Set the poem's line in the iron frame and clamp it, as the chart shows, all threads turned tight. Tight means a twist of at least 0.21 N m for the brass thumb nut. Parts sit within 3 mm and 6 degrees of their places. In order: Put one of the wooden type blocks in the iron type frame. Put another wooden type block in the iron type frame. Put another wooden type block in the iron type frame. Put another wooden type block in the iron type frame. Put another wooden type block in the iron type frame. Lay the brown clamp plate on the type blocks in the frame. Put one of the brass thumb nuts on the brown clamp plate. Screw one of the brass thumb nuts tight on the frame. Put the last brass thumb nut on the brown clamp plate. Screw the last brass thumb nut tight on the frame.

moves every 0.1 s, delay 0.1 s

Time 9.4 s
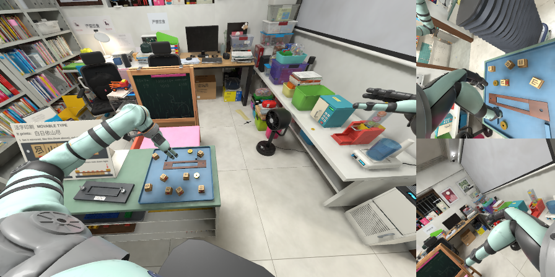C544 R584543326438516577578503563080t513490603i518589604m503590605e619585228 L448618348503594533424481561055t513495605i518428606m503427605e382580298

L513527460494507500500t500496500i500503500m500504500
L511525468489506502500t500491500i500506500m500505500
L509522476485504503500t500502500i500499500m500502500
L506519483485503503500i500499500
L504517488487502502500i500499500
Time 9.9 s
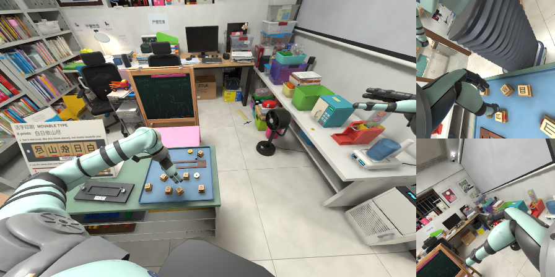C544 R584543326438516577578503563080t513490603i518589604m503590605e619585229 L455635328503599514432491573041t513487605i518433605m504433605e385588296

L503515492491502502500
L502513495494501501500
L500509498496501501500
L500506499
L500504499500500500500
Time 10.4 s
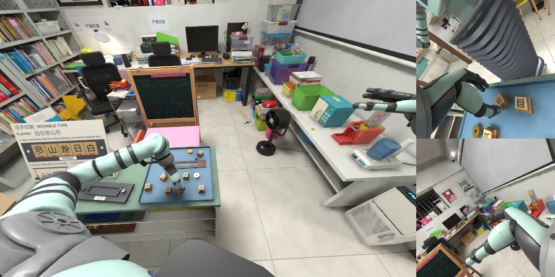C544 R584543326438516577578503563080t513490603i518589604m503590605e619585228 L456642324500600500434500575044t513489604i518432605m504433605e388591297

L499502499
hold
L500499499
hold
hold
L500503499t500497500i500503500m500502500
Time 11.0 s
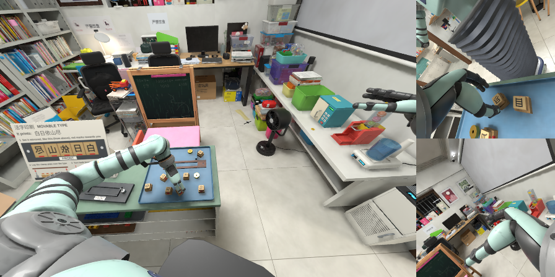C544 R584543326438516577578503563080t513490603i518589604m503590605e619585228 L456644324500600500434500575044t513489604i518432605m504433605e389591297

L500509499t500495500i500505500m500505500
L500512499t500495500i500505500
L500512499t500495500i500505500m500504500
L500509499t500496500i500505500m500504500
L500506499t500496500i500506500m500504500
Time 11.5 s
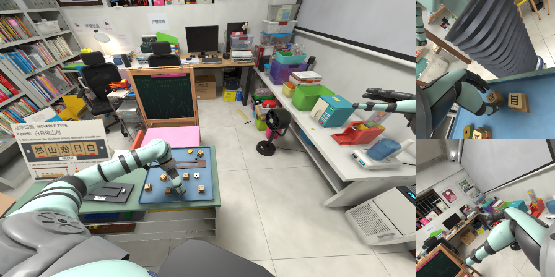C544 R584543326438516577578503563080t513490603i518589604m503590605e619585228 L457650324500600500434500575032t513483604i518439605m504438605e390594296

L500504499t500496500i500506500m500504500
Lt500496500i500506500m500504500
Lt500496500i500506500m500504500
L499499499t500496500i500506500m500504500
Lt500501500i500501500m500504501
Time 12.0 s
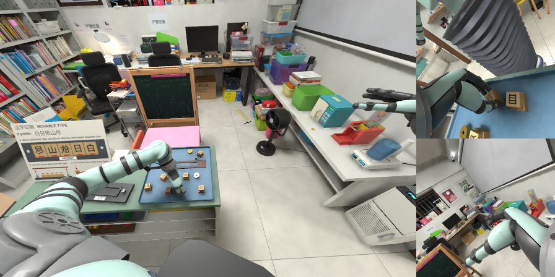C544 R584543326438516577578503563080t513490603i518589604m503590605e619585228 L457651324500600500434500575021t513479605i518446606m504444605e391596296

Lt500498499i500504499m499500500
Lt500492498i500506498m500501499
Lt501487497i500509497m500502498
Lt501486497i499509497
Li499509497m500503499
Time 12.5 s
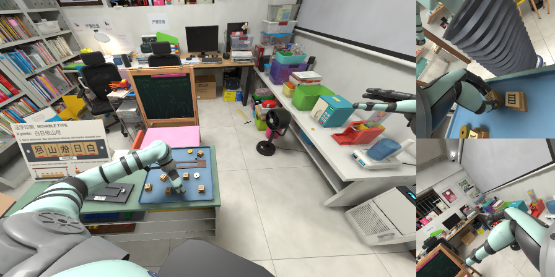C544 R584543326438516577578503563080t513490603i518589604m503590605e619585228 L456651324500600500434500575019t513478604i518448606m503445605e391596295

hold
hold
L500492499
L499483499
L494472499503502499500e490487500
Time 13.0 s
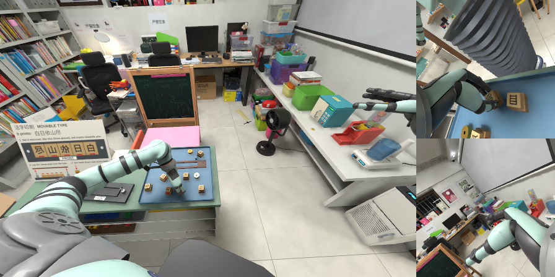C544 R584543326438516577578503563080t513490603i518589604m503590605e619585228 L456649324500600500434500575019t512478604i518448606m503446605e390595296

L486464498507504499500
L468468497515506500500
L451476497521509501500
L442487496521510506500e465471460
L439495497518510511500e473476461
